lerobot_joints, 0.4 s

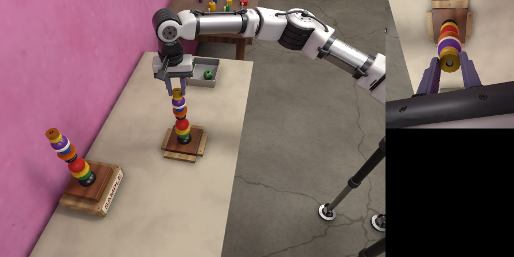R joints 34 102 -84 60 98 -101 107, 880 -31 1022, 0 0 -100, 98 19 0, 30. Torso joints 610. Base. Camera 665 562 1612, 18 -60 -78, -98 -20 -7
{"j1.pos": 33.6, "j2.pos": 102.5, "j3.pos": -84.3, "j4.pos": 59.8, "j5.pos": 98.3, "j6.pos": -100.9, "j7.pos": 106.9, "grip.pos": 28, "t1.pos": 609.7, "forward.pos": 0.0, "left.pos": 0.0, "turn_left.pos": 0.0}

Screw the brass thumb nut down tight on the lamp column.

{"j1.pos": 33.6, "j2.pos": 102.7, "j3.pos": -84.8, "j4.pos": 59.9, "j5.pos": 98.6, "j6.pos": -100.7, "j7.pos": 128.0, "grip.pos": 1, "t1.pos": 610.5, "forward.pos": -0.1, "left.pos": -0.3, "turn_left.pos": 0.0}
